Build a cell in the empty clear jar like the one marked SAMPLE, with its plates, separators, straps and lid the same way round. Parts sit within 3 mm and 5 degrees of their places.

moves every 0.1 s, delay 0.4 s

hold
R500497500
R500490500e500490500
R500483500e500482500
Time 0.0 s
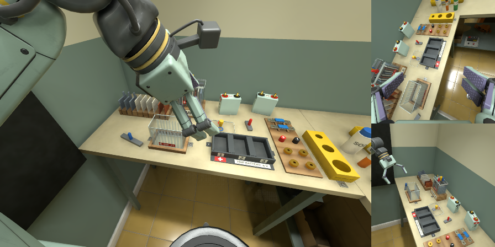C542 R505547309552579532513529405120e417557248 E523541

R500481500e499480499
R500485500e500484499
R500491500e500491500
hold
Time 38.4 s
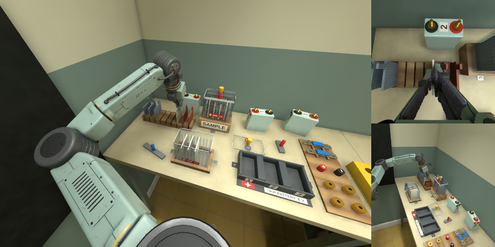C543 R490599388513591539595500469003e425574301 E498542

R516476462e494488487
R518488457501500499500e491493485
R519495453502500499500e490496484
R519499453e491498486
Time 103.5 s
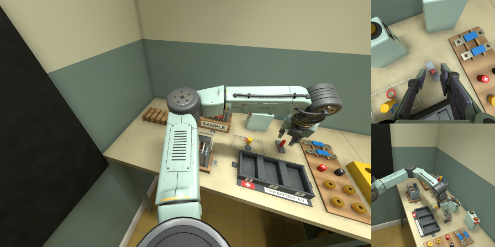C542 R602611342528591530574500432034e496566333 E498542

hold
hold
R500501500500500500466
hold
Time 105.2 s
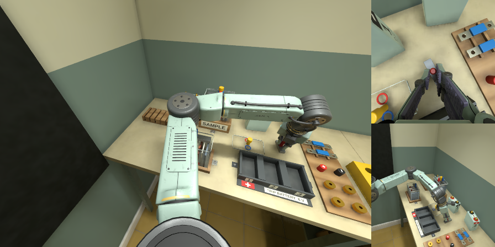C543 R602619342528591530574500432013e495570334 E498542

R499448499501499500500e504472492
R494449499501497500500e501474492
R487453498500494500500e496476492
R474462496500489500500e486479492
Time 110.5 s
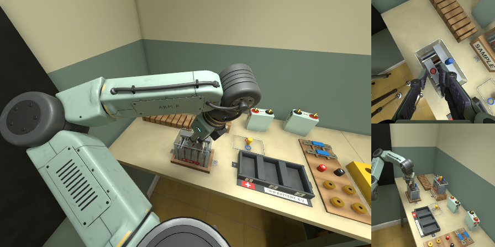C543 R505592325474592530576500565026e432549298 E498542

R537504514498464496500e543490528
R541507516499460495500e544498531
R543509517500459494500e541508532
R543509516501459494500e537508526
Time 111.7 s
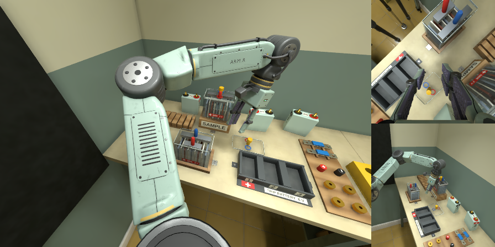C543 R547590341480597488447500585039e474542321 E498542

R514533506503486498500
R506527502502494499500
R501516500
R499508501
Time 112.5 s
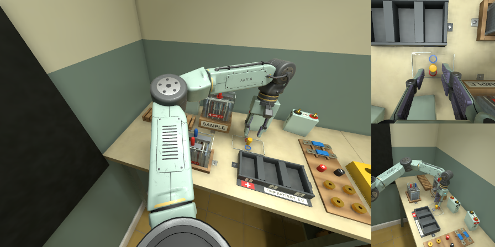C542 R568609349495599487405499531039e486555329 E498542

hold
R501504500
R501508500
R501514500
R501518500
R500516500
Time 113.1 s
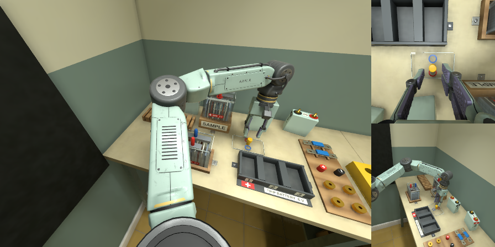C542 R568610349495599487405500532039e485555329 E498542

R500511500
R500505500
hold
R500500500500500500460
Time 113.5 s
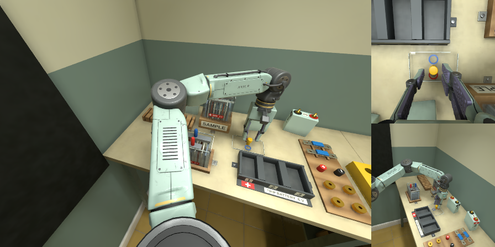C543 R569616349495599487405500531039e485558330 E498542

hold
hold
hold
hold
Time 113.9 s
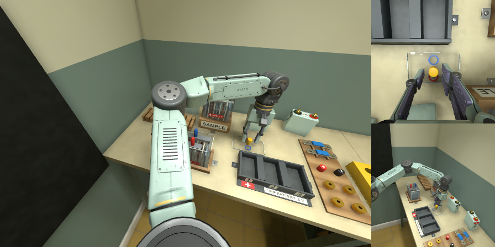C542 R569618349495599487405500532039e485560331 E498542

hold
hold
hold
hold
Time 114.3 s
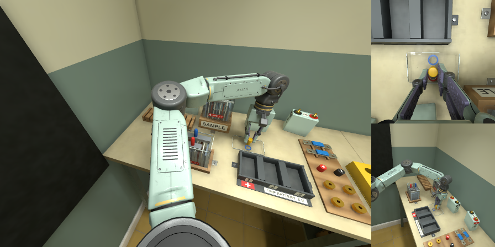C543 R569618349495599487405500532020e485560331 E498542

hold
R500493500e501494498
R500484500e501488496
R500470500
R500459500
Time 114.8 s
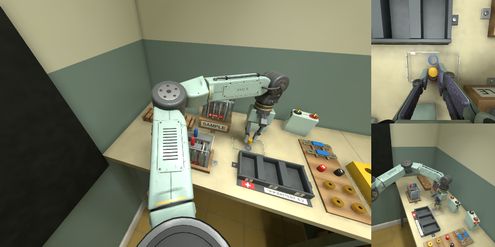C543 R569618349495599487405500532020e485560331 E498542

R499451500500501500500
R497449499500503500500e505477491
R493450497500510500500e503477490
R487456495500518500500e499484492
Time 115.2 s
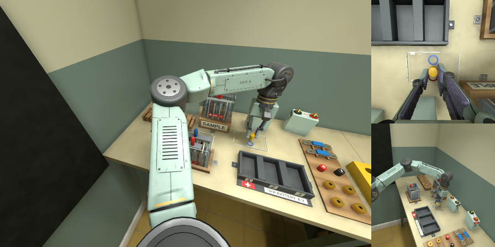C543 R569608349496599487405500532020e486555329 E498542

R479470494500528500500e491492495
R473484493500537501500e484498497
R469492492500543501500e478504499
R468496491499545501500e475509499
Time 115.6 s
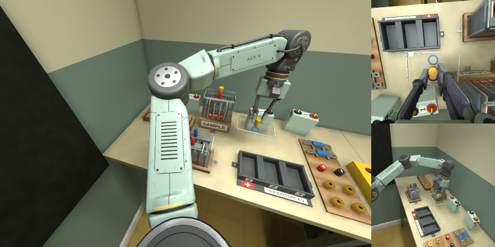C542 R566586348494599488409500542020e487546326 E498542

R468499491499545501500e472511498
R469499491500544501500e472510497
R468498490500544500500e471507494
R468498490499545501500e468504490
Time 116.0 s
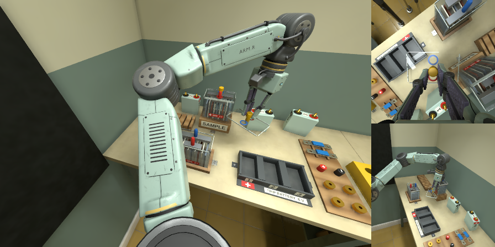C542 R554580345489599494447499585020e480545324 E498542

R468498491499546501500e464496482
R469498491499545500500e462488474
R469497490499545500500e462495475
R468497491500545500500e463505478
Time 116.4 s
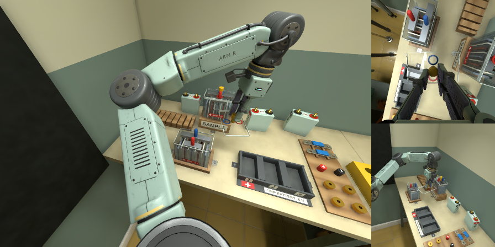C543 R540579341487599503513499599020e467549322 E498542

R468498491500544501500e464507476
R469499491500545501500e465505472
R470498491499545501500e466506471
R471498491499542501500e469502467
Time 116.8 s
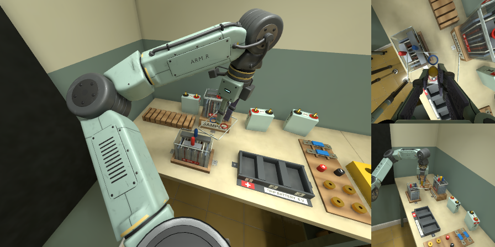C542 R526578337491599511573499568020e450547313 E498542

R474500492500537500500e473505470
R480502493500529500500e480508479
R488506496500519500500e487505485
R495509498499509501500e493502491
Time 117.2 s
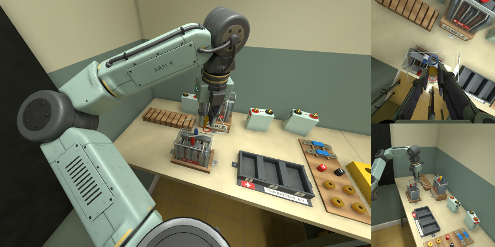C542 R512577333499599514600500507020e434550302 E498542

R498507500e497500495
R499502500500501500500
hold
hold
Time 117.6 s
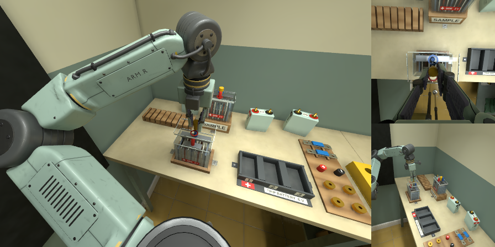C543 R505579331505599514595500470020e425553291 E498542

hold
R500503500501500499500
R500506500502500498500
R500509500502500497500
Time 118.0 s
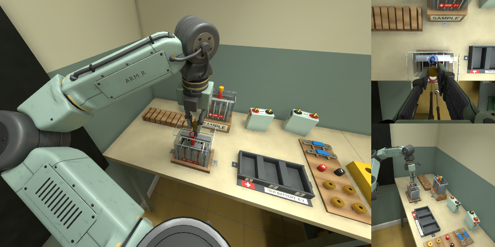C542 R504580331505599513595500468020e424553290 E498542

R500510500502500497500
R500510499502500497500
R500509499502500497500
R499507500
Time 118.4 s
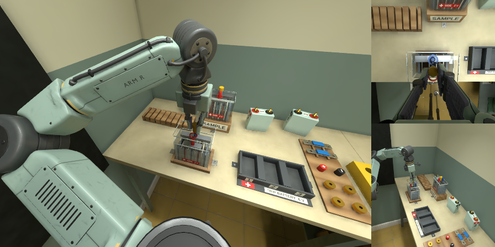C543 R504582331506599515595499468020e423554289 E498542

R499506500e498501497
R500504500
R500502500
R498501499
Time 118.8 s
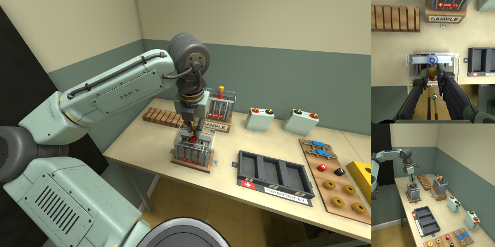C542 R504586330511598518595495468020e420560288 E498542

R496501498
R497502499
R499503500500500502500
R500504501499500503500
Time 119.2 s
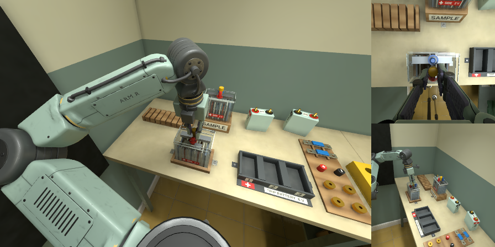C543 R504588330511598518595495468020e419560287 E498542

R501503501497500504500
R501503501497500504500
R501502501498500504500
R501502501
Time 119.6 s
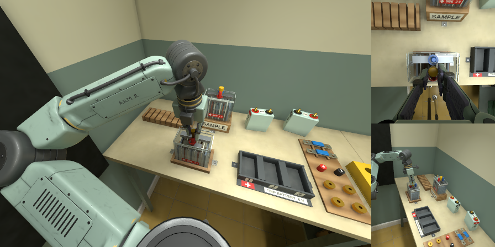C543 R503589330510598518595496468020e419561287 E498542

R501502501
hold
R501501501500500500500
hold
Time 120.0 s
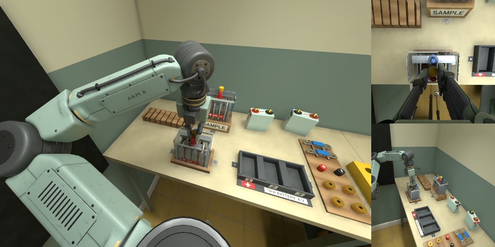C542 R504590330505599514595500469020e421558290 E498542

hold
R500500500
hold
hold
hold
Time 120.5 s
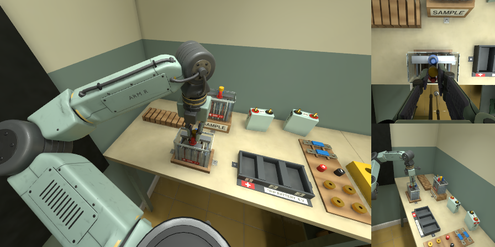C543 R504590331505599514595500469020e422558290 E498542

R500500500500500500524
hold
hold
hold
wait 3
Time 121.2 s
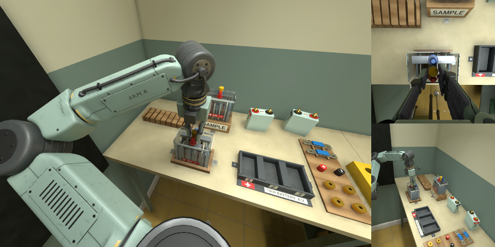C543 R504590331505599514595500469028e422558290 E498542

R500496500
R501490500
R501478499
R500468498501500500500e505483497
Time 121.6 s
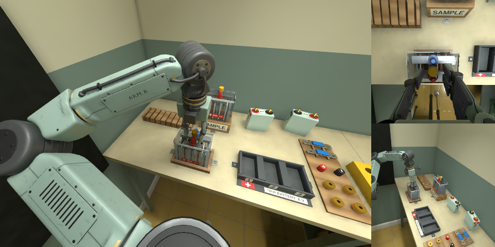C542 R504590331505599514595500469044e422558290 E498542

R499467493506500498500e499486488
R499471486512500496500
R498476481515500495500
R498482481516500495500
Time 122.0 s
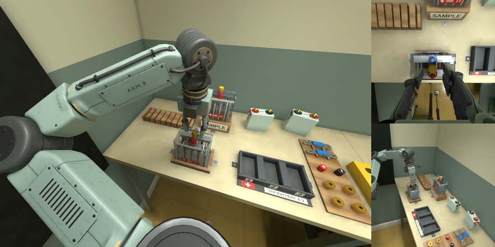C543 R504583330505599514595500469044e423556290 E498542

R499488485512500496500
R499492490508500497500e493503487
R500496495
hold
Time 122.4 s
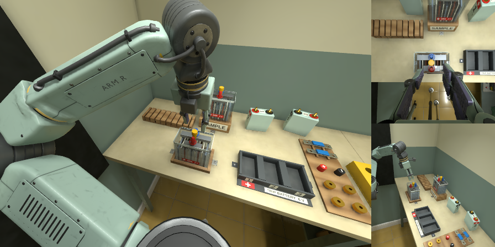C542 R504571324511594532595500469044e420553284 E498542

hold
hold
hold
hold
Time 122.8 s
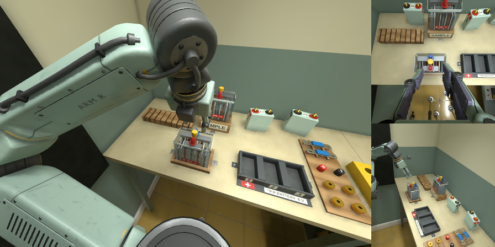C542 R503568320514590542595500468044e416555278 E498542

hold
hold
hold
hold
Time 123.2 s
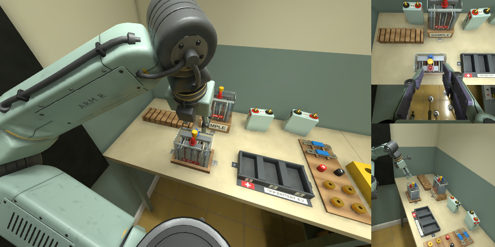C542 R503568320514590542595500468044e416555278 E498542

hold
hold
hold
hold
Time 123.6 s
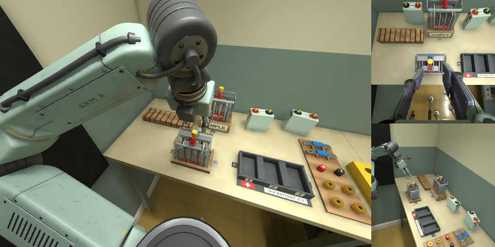C542 R503568320514590542595500468044e417555278 E498542

done
